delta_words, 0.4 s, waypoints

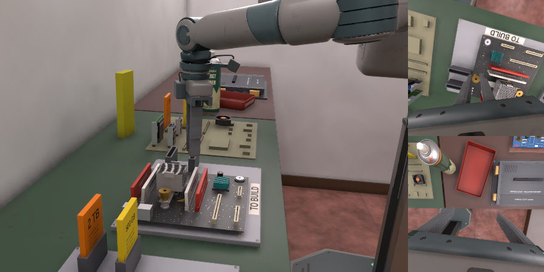R 247 140 1633, 0 100 0, 27 0 96, 128. L -15 326 851, 0 100 0, 25 0 -97, 22. Base. Camera 411, 1 33 95, 100 -3 0

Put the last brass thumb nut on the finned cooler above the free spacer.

R away 1 L left 29 down 2 near 35 ccw 18 close 22 B500500500
